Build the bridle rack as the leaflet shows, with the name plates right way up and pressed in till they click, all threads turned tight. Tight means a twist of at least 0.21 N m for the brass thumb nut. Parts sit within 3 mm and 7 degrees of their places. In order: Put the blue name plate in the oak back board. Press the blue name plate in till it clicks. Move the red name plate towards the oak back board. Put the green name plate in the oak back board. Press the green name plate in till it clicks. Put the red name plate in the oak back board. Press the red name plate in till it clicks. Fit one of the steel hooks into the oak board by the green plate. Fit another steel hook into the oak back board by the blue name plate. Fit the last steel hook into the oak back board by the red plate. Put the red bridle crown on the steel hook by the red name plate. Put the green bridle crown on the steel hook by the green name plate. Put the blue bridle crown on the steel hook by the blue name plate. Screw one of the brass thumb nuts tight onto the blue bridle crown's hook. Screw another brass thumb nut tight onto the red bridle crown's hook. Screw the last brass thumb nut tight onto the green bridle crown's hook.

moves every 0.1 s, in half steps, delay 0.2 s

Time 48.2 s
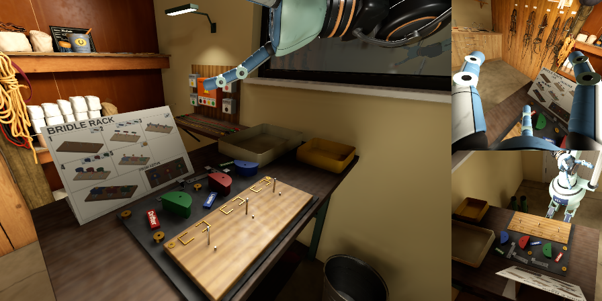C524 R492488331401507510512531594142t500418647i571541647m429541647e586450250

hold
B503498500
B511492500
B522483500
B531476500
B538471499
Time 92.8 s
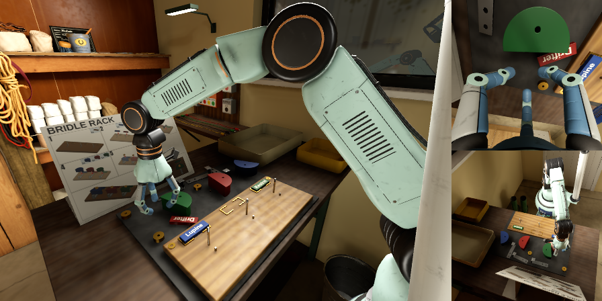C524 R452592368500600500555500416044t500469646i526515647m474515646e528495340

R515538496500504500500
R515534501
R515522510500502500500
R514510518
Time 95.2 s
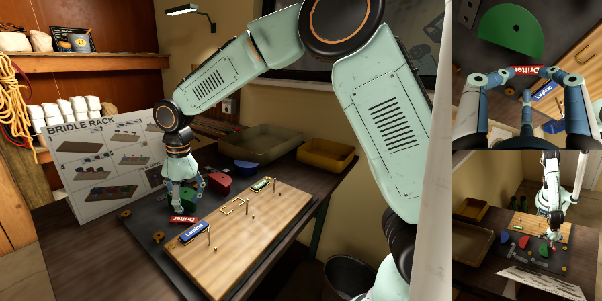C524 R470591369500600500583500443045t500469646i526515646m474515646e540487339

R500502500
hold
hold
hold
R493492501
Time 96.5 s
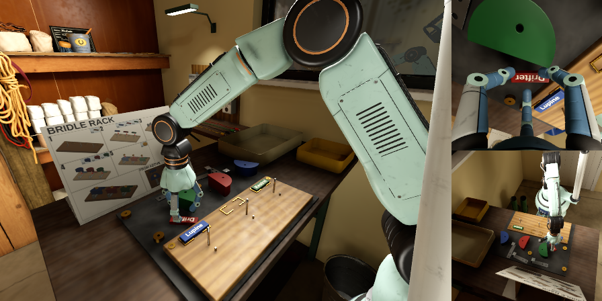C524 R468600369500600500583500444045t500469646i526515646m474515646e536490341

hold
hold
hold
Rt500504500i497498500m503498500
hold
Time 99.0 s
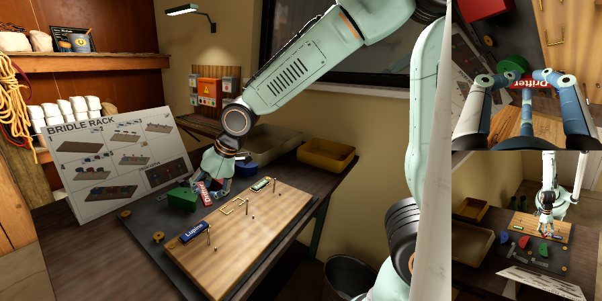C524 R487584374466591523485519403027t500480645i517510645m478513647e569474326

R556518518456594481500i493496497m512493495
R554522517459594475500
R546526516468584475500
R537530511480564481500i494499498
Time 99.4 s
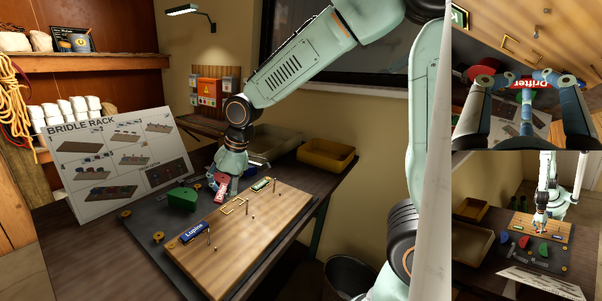C524 R501587377486598511425497434027t500480645i517509645m479513647e568475328

R523526507489542490500
R512518503495518496500i494501498m511492495
R502510501
hold
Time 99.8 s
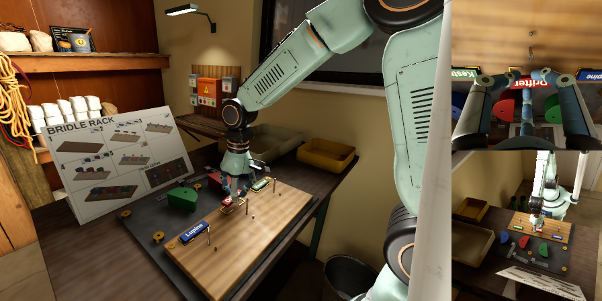C524 R508593379500600500404500471026t500480645i517507644m479513647e561477334

R500502500i494502498m510491495
hold
hold
hold
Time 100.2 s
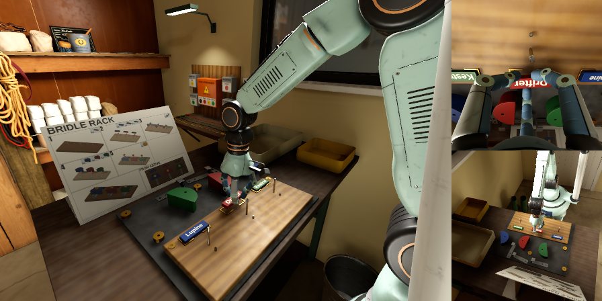C524 R508594379500600500404500471026t500480645i516508644m479513647e560478334

R500510500497504505500
R501520503495506511500
R503520504496506509500
R501514503
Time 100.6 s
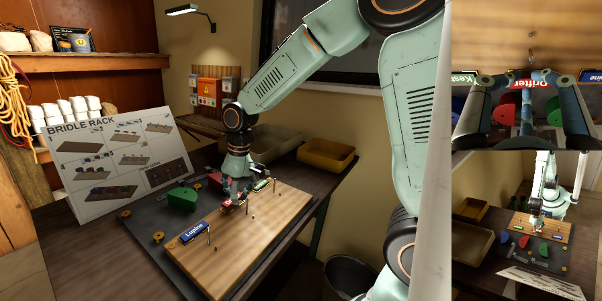C524 R508595379498600499404497473026t500480645i516508644m478513647e560478335

R500512500
R500510500
hold
R500502500i494503499m510490495
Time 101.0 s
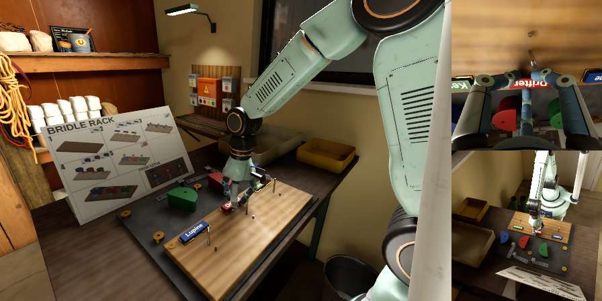C524 R508599379495600497403494475026t500480645i516508644m478513647e559478336

hold
hold
Rt500504499i496501499m508493496
Rt500501500i499501500m503497499
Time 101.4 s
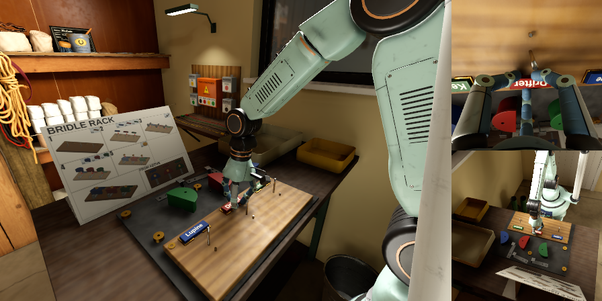C524 R508599379495600498403494475026t500480645i516508644m478513647e559479336

Rt500499500i501501500m499500500
Rt500496500i503502500m497501500
Rt500495500i504503500m496502500
hold
Ri503502500m499501500
Rt500497501i504503501m501500500
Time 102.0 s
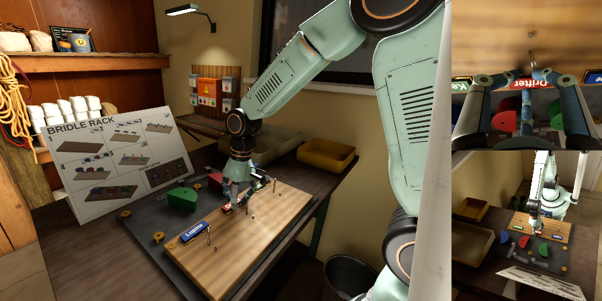C524 R508599379495600498403494475032t500477645i518509644m475514647e559479336

Rt500497501
Rt500497501i503503502
Ri502502501
Rt500498501
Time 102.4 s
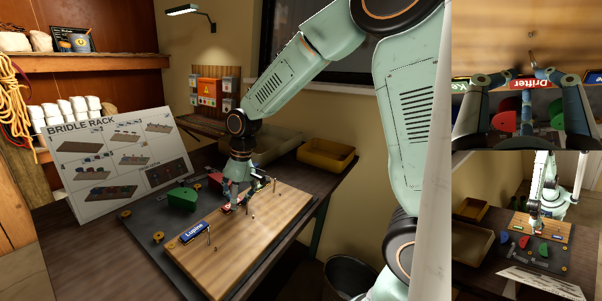C524 R508599379495600498403494475038t500474646i523512645m474515647e559479337

Rt500499500i501501500
R500498500t500499500
R501488498503500495500
R503480495504500491500
R504484487504500493500
R508492479502500496500
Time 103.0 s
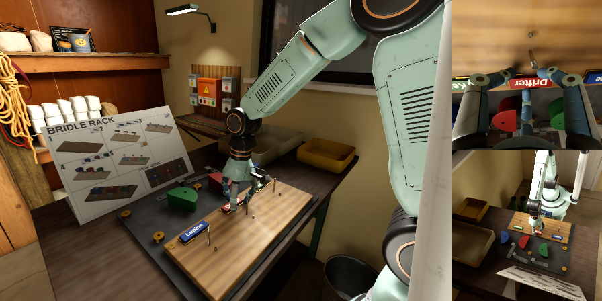C524 R508598379496600498403496475041t500471646i525514646m475515647e559478336

R509502478
R507510481
R505516489
R502518496
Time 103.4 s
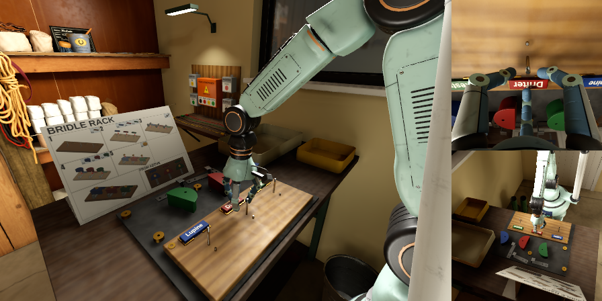C524 R510596375500600500403500475042t500471646i525514646m475515647e561477333

R501524498
R504530497
R504534495
R504538495
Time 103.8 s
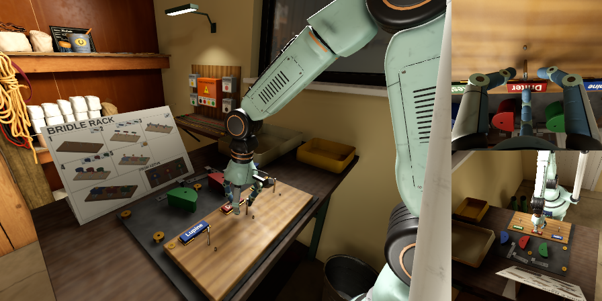C524 R510598375498600501403499475041t500471646i525514646m476513644e561477333

R507536495m498502505
R508534493m497503507
Rm496504509
Rm495504510
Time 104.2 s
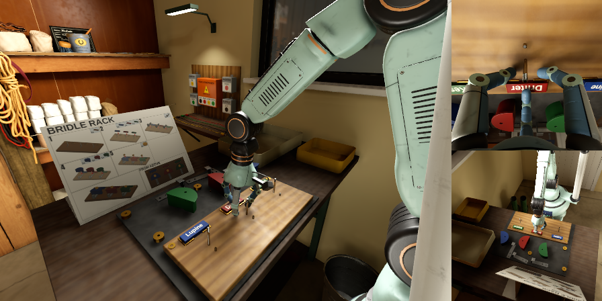C524 R509599375497600503403497475040t500471646i525514646m477513641e561477334

R508528493m496503508
R508506493m497502506
R506482496493506492500t500501500i499499500m495503504
R499466515496538498500t500505499i495497499m501499501
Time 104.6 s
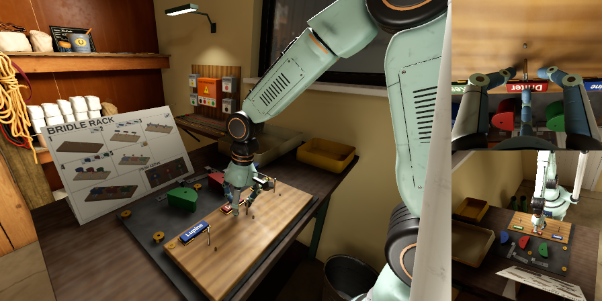C524 R509598375496600503403497475040t500471646i525514646m477513642e561477333

R491456536500572504500t500508498i490494497m508496497
R489464546504594511500t500499500i501501500m502499500
R487476549506602516500i504502501
R487486549507602521500
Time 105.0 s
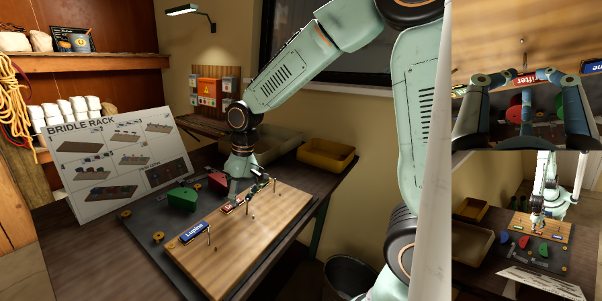C524 R509592378497600502400497502034t500475646i521512645m476514646e564476332

R489490550507602526500
R489492550504602529500
R487494549502602532500
R487496549498602532500
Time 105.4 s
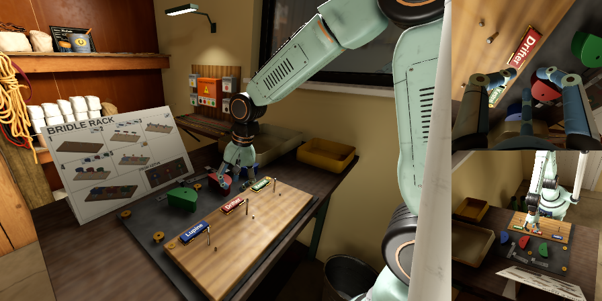C524 R506588389488598513430482569039t500472646i524514646m476514646e565476331

R487496549492600530500
R488498552486602529500
R488498552481602526500
R485498553478600523500
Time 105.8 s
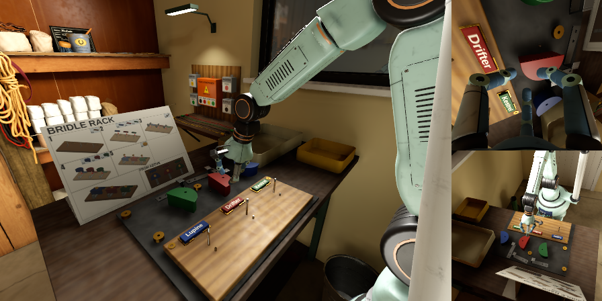C524 R503587400479595524502476597040t500472646i524514646m476514646e564477333

R485498553476600517500
R485500553473602514500
R485500553472602511500
R485500553472602507500
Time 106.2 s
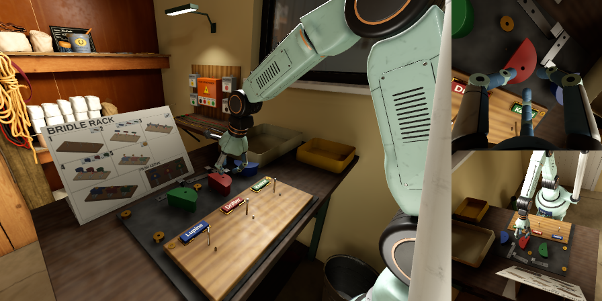C524 R501586412482596523571497570040t500472646i524514646m476514646e559480340

R485500553472602502500
R485500553474602498500
R485502553478602496500
R486502547483594494500
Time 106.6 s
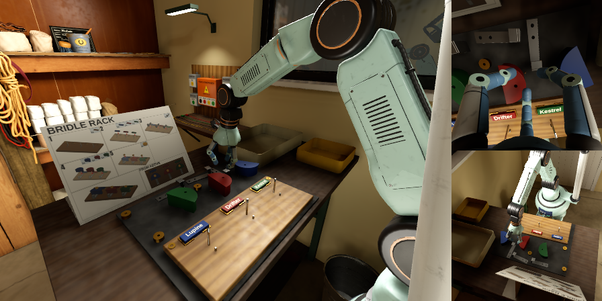C524 R498586423491599513600509501040t500472646i524514646m476514646e551488352

R489502541487582494500
R493506523493548496500
R498508508
R500506500500502500500
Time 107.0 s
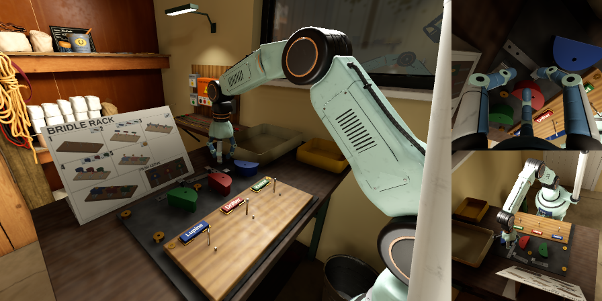C524 R495587433500600501577501436040t500472646i524514646m476514646e543499364

R500504500
hold
hold
hold
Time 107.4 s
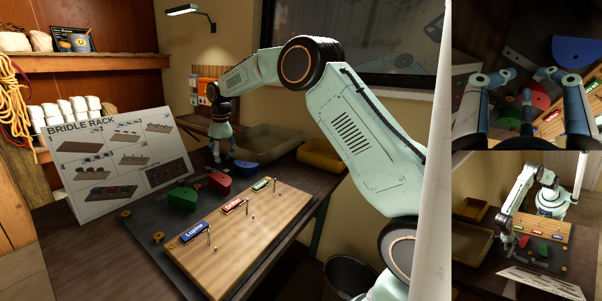C524 R495588434500600500572500430040t500472646i524514646m476514646e543501365

R500520500500502500500
R500542500
R500550500
R502544496
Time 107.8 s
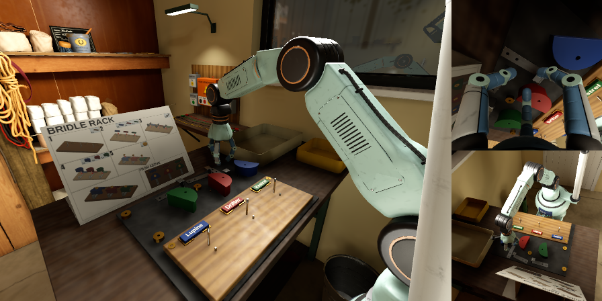C524 R495591434500600500571500430040t500472646i524514646m476514646e542502366

R507528490
R515514483
R519504480
R519500480
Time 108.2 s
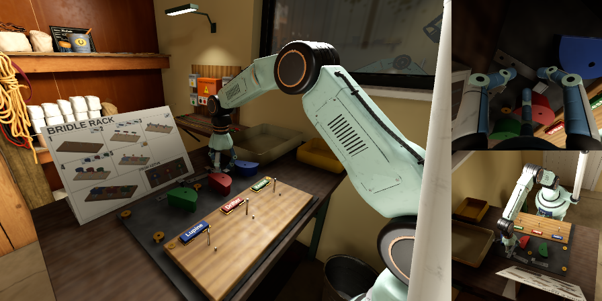C524 R496599433500600500571500430040t500472646i524514646m476514646e541503367

R516500481
R515500483
R510502489m498502500
R504500497m498502501
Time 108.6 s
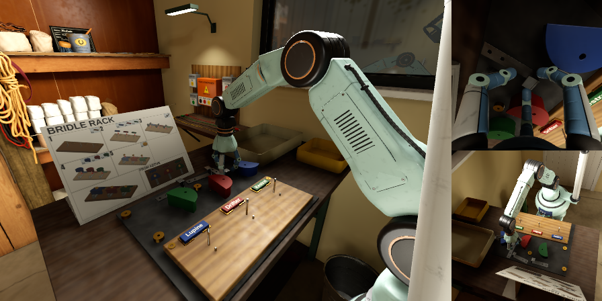C524 R500599428500600500571500430039t500472646i524514646m476513646e544499364

hold
hold
Rt500511500i490495500m510494500
Rm511493499
Rt500512500i490494500m512493499
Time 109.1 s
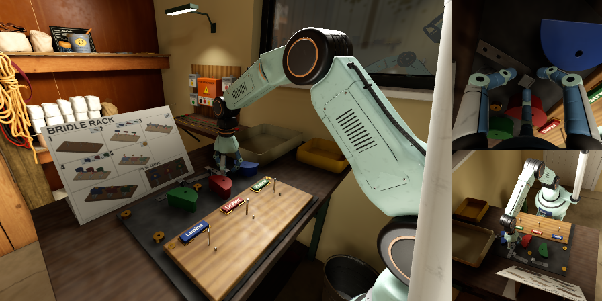C524 R501599428500600500571500430041t500472646i524514646m475515647e545498363

Rt500501499i498499498m503498498
Rt500502498i494497496m507497496
Rt500505496i490495494m511494494
R501486498t500506497m511495495
